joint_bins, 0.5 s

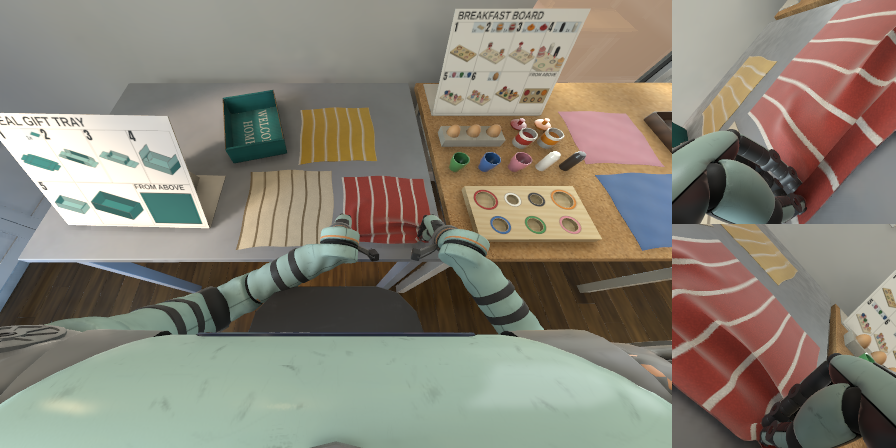R joints -10 31 -20 128 24 -81 61, 341 -244 814, 5 0 -100, 100 -7 5, 0, tips 12 31 105, 18 38 104, 3 41 105. L joints 19 8 -58 108 19 -110 95, 340 -23 812, 0 0 -100, -100 5 0, 0, tips 14 -35 103, 21 -45 104, 3 -46 104. Torso joints 296. Base. Head 0 60. Camera 92 0 1403, 43 0 -90, 0 -100 0

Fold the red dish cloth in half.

132 127 134 137 140 111 129 0 128 128 128 128 128 128 128 128 128 127 122 136 137 134 114 123 0 128 128 128 128 128 128 128 128 128 128 128 128 128 128 128
